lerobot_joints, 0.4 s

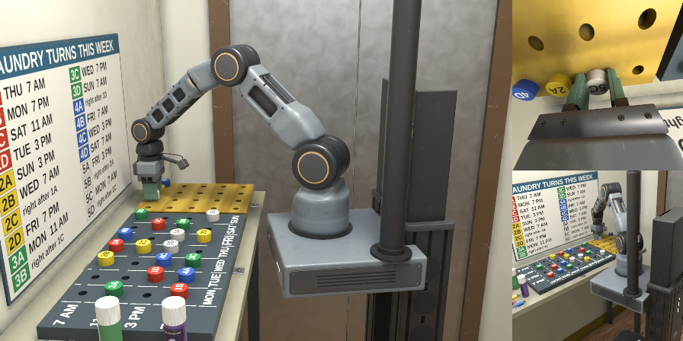R joints 33 39 90 0 50 -22, 490 -275 42, 1 0 -100, 19 98 0, 32. Torso joints 540. Base. Camera 328 1158 540, -9 -95 -29, -99 10 -2
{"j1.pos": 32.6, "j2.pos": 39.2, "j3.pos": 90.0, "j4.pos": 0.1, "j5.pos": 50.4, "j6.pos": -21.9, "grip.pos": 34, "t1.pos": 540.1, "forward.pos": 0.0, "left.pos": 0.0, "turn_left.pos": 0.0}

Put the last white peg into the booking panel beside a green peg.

{"j1.pos": 31.8, "j2.pos": 35.3, "j3.pos": 89.9, "j4.pos": 0.1, "j5.pos": 54.4, "j6.pos": -21.1, "grip.pos": 0, "t1.pos": 540.1, "forward.pos": 0.0, "left.pos": 0.0, "turn_left.pos": 0.0}
